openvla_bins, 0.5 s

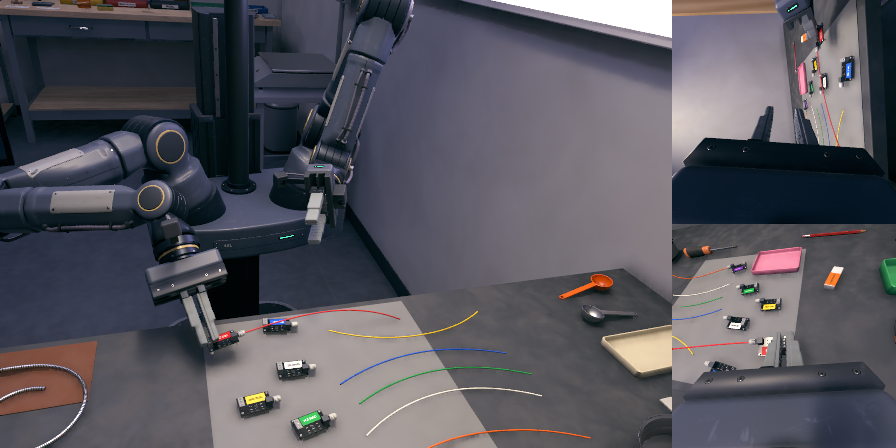R -189 164 730, 40 87 -29, -87 27 -40, 6. L -37 7 830, -11 60 -79, 8 80 59, 30. Camera 560, 8 -87 -48

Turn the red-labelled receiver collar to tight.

128 143 136 129 117 148 0 128 128 128 128 128 128 69
